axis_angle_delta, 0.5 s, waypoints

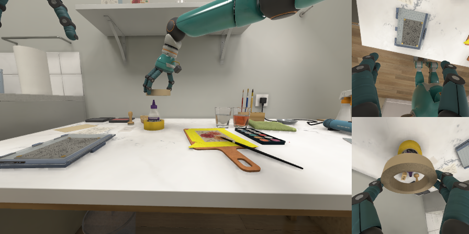R 719 -10 924, 33 30 -90, -66 75 1, 100, tips 0 -62 145, 12 55 146, -12 56 147. L 470 237 1022, 0 0 -100, 0 -100 0, 126, tips 0 75 145, 12 -74 147, -12 -74 147. Camera 178 -13 886, 98 -14 -14, -14 -99 0

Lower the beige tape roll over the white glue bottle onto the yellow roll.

right position: 2.1 2.1 0.1; rotation: 0.28 -0.46 -0.84 1.2; gripper: 8.5; thumb: 0.0 1.2 0.2; index: 0.0 -1.1 0.1; middle: 0.0 -0.7 0.1
left position: 0.0 0.0 0.0
